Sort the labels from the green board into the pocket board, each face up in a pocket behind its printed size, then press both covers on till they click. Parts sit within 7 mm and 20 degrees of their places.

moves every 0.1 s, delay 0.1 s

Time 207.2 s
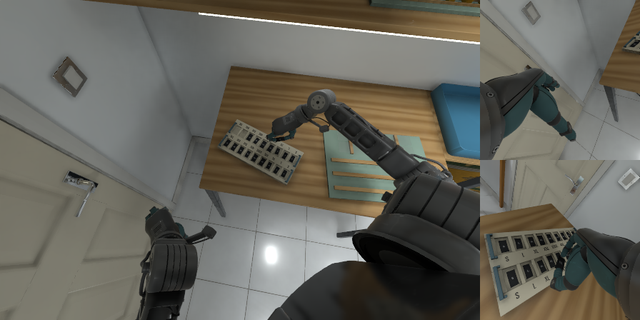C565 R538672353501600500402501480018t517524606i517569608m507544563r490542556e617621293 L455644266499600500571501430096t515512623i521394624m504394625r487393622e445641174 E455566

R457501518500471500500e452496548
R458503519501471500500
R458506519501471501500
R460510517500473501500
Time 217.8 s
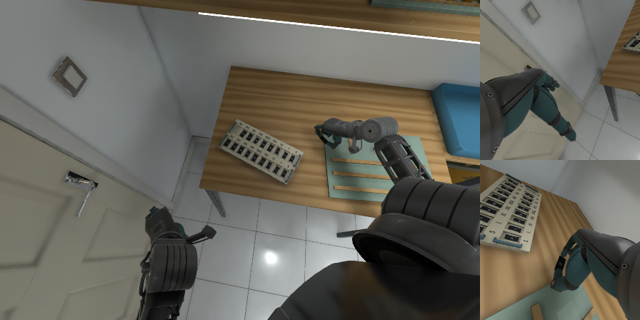C565 R582672351501600500434501575019t517523607i517569608m507545563r489543556e624622247 L455644266499600500571501430096t515512623i521394624m504394625r487393622e445641174 E455566

R435500516500464501500
R436499516500463501500
R437499515500462500500
R439500514500462500500e475497569
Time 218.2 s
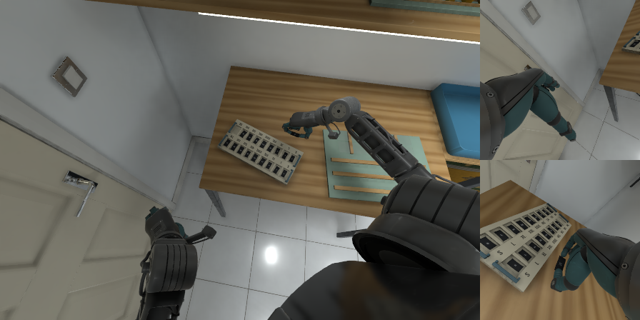C565 R550672359501600500403501523019t517523607i517569608m507545563r489543556e623621282 L455644266499600500571501430096t515512623i521394624m504394625r487393622e445641174 E455566

R445500514500464501500e467498563
R451500512500467501500e466494557
R455499511500470500500e463493551
R457500511500470500500e456495544
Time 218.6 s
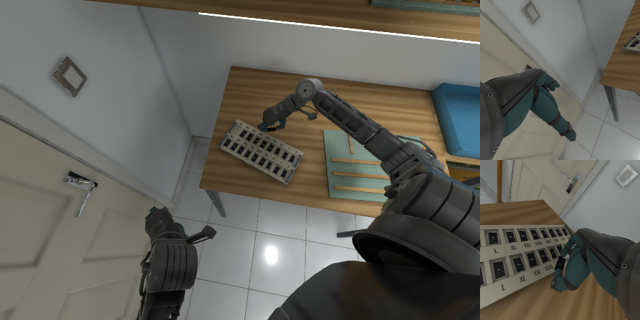C565 R528672364501600500404501474019t517523607i517569608m507545563r489543556e608618307 L455644266499600500571501430096t515512623i521394624m504394625r487393622e445642174 E455566

R456500511500470501500
R455502511501469501500
R453506512501468500500
R456510512501470500500
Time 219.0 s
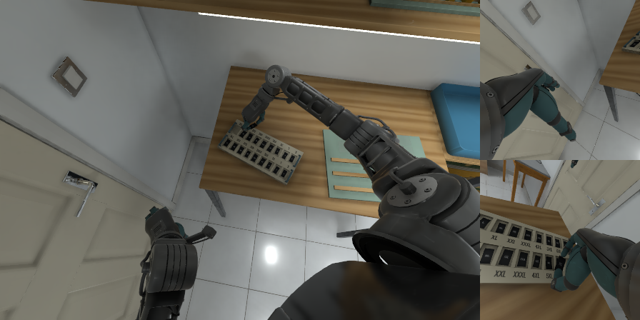C565 R512674368500600500422500438019t517523607i517569608m507545563r489543556e590619319 L455644266499600500571501430096t515512623i521394624m504394625r487393622e445641174 E455566

R463513510501474500500
R475515506501482500500
R486514504500490500500
R495511502
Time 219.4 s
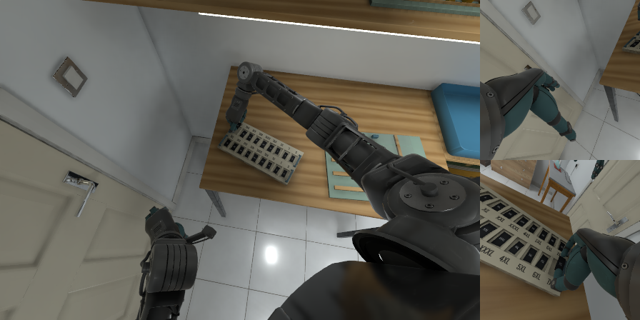C565 R498679371500600500447499415019t516523607i517569608m507545563r489543556e562615326 L455644266499600500571501430096t515512623i521394624m504394625r487393622e445642174 E455566

hold
R501502500501500500500
hold
R500500500
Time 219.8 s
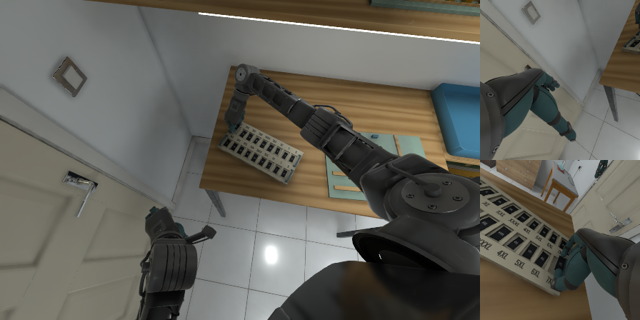C565 R497681372500600500449500414019t516523607i517569608m507545563r489543556e558614326 L455644266499600500571501430096t515512623i521394624m504394625r487393622e445641174 E455566

R500502499
R500507498500499500500
R500510498499498500500
R499510499
